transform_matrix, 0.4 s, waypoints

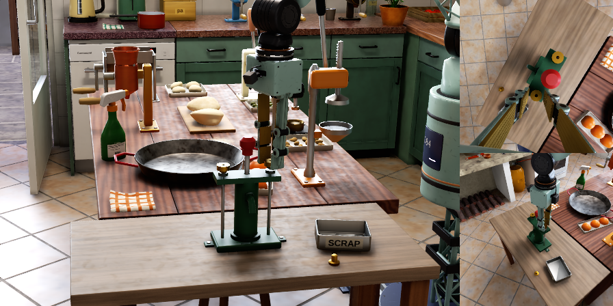R 763 433 984, 0 0 -100, 37 -93 0, 42. Camera 1190 2127 1562, -18 -93 -31, -98 18 1
matrix: 0.929 0.371 0.003 0.763 0.371 -0.929 0.003 0.433 0.004 -0.002 -1.000 0.984; gripper: 0.042

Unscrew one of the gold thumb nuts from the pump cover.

matrix: 0.954 -0.300 0.005 0.763 -0.300 -0.954 0.000 0.433 0.004 -0.002 -1.000 0.984
